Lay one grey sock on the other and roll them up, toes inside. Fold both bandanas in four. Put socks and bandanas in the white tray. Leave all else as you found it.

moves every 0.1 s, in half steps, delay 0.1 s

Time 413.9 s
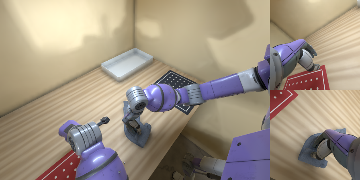C546 R505639313542584465436555554023t515528624i521566625m504565625r488565621e570603341 L443626301488599507585514449035t515479624i521428626m504429625r487427621e509607227

hold
Rt500501500
R498498500t500497500i500503500m500503500r500503500
R489490509t500494500i500506500m500506500r500506500e491486513
R480478516500500502500m500506500e484474525
R489464509507494511500e493476534
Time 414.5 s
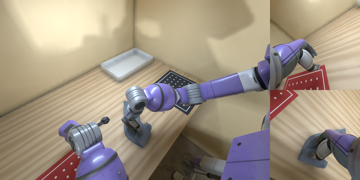C546 R504637314542584465436555554031t515524624i521570625m504570625r488570621e568600343 L443626301488599507585514449035t515479624i521428626m504429625r487427621e509607227

R507454495514490521500e505486537
R519460486518490528500e520504524
R525476484520490528500e527516512
R525488484520490528500
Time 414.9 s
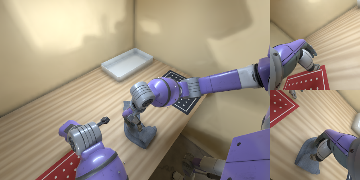C546 R505629313529593477425537555035t515522624i521572625m504572625r488572621e571600349 L443626301488599507585514449035t515479624i521428626m504429625r487427621e509607227

R523498486518492528500
R523502486517494530500
R527506484520494528500
R527506484520492528500
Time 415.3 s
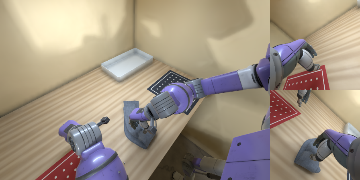C546 R510629311508599492416511554035t515522624i521572625m504572625r488572621e578604352 L443626301488599507585514449035t515479624i521428626m504429625r487427621e509607227

R525506484519492530500
R527508484519492530500
R525508486518494528500e523506512
R525508486518494528500
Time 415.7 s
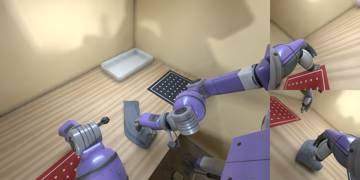C546 R515630308485599507414484548035t515522624i521572625m504572625r488572621e584606354 L443626301488599507585514449035t515479624i521428626m504429625r487427621e509607227

R523506488518494526500
R515504491511496517500
hold
R500502500
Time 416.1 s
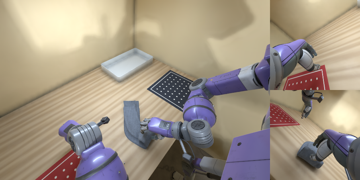C546 R518631306469594515416466543035t515522624i521572625m504572625r488572621e588608355 L443626301488599507585514449035t515479624i521428626m504429625r487427621e509607227

hold
R500502500
R507514495500504500500
R513528491500508500500
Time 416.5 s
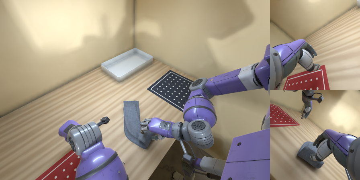C546 R518632306470594515416466543035t515522624i521572625m504572625r488572621e588608354 L443626301488599507585514449035t515479624i521428626m504429625r487427621e509607227

R511534491502508500500
R507534495502506500500e503508486
R500530498500504500500
R496526502
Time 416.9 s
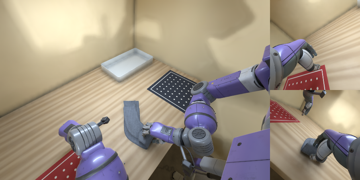C546 R520639304470594518419466547035t515522624i521572625m504572625r488572621e589611351 L443626301488599507585514449035t515479624i521428626m504429625r487427621e509607227

R498516502
R500506502
hold
hold
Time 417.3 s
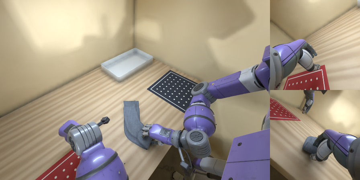C546 R520641304471594517419466548034t515523624i521572625m504572625r488572621e590611351 L443626301488599507585514449035t515479624i521428626m504429625r487427621e509607227

Rt500502500i500498500m500498500r500498500
Rt500504500i500496500m500496500r500496500
Ri500496500m500496500r500496500
Rt500503500i500496500m500496500r500496500
R500504500i500495500m500495500r500496500
Rt500502500r500496500
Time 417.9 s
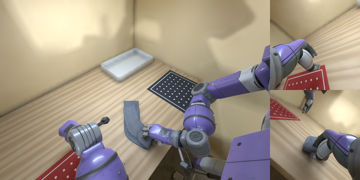C546 R520642305471594517419466548025t515527624i521567625m504567625r488567621e590611351 L443626301488599507585514449035t515479624i521428626m504429625r487427621e509607227

Rt500502501i500495500m500495500r500496500
Ri500495500m500495500r500496500
Rt500503500i500495500m500495500r500496500
Rt500504500i500494500m500495500r500496500
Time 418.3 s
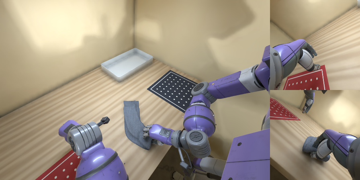C546 R520642305471594517419466548017t515530624i521561626m504562626r488562621e590611351 L443626301488599507585514449035t515479624i521428626m504429625r487427621e509607227

Rt500505500i500494500m500494500r500496500
Ri500493499m500494499r500495500
R500502500t500505500i500492499m500493499r500495500
Rt500506500i500492499m500498499r500495500
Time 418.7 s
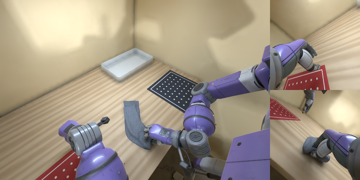C546 R520642305470594518419466548011t515532625i521558626m504559626r488558622e590611351 L443626301488599507585514449035t515479624i521428626m504429625r487427621e509607227

Rt500507499i500492498r500495500
Rt500508498m500496499r500493500
Rt501516495i499489496m500492498r500493499
Rt501523491i498485494m500491496
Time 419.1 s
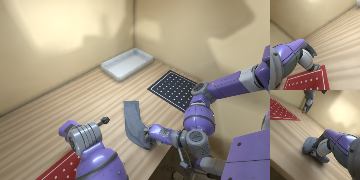C546 R520642305470594518419465548007t516534625i522555627m504557626r487551623e590611351 L443626301488599507585514449035t515479624i521428626m504429625r487427621e509607227

Rt502523491i498484494m501491496
hold
R502506500
hold
R502508500
hold
R502508498
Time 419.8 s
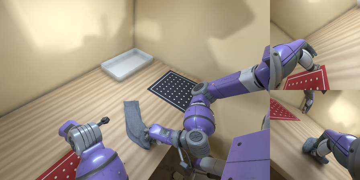C546 R520642305470594518419465548005t516535625i521554627m504556626r487549622e590611351 L443626301488599507585514449035t515479624i521428626m504429625r487427621e509607227

R502510498
hold
R502510500
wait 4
R495494506491510491500
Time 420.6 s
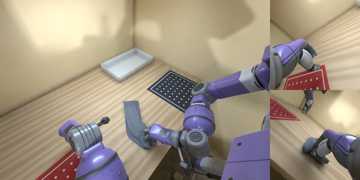C546 R520642305470594518419465548005t516535625i521554627m504556626r487549622e590611351 L443626301488599507585514449035t515479624i521428626m504429625r487427621e509607227

R491476511481520486500
R489470515479524486500
R486468519479524484500e479496488
R484470521477524484500t501522492e477494488
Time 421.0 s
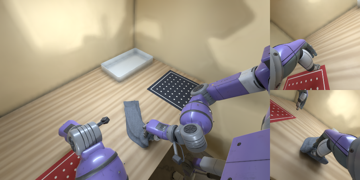C546 R518636307483598508425482564004t516536625i521554627m504555625r487548622e587611348 L443626301488599507585514449035t515479624i521428626m504429625r487427621e509607227

R482474524479526486500r500499500e479496488
R479480528479524486500t502523491
R477484532479524486500
R475488534481524486500
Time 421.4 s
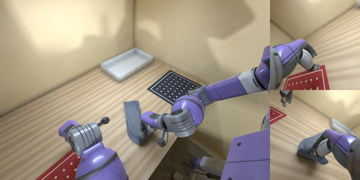C546 R514632313494600493438501579004t515535625i521553626m504555625r487548622e583610345 L443626301488599507585514449035t515479624i521428626m504429625r487427621e509607227

R475494536481524486500e478490496
R475498534479524486500e473476516
R477502534479524486500e474474520
R477510536479524486500e480478516
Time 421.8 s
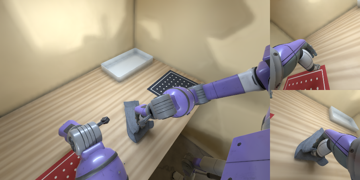C546 R508631320502598478455521587004t515535625i521553626m504555625r487548622e578606347 L443625301488599507585514449035t515479624i521428626m504429625r487427621e509607227

R477518536479524486500e483480515
R475520536481524486500e480478516
R477524534481524486500e480478516
R477524534479524486500e483476515
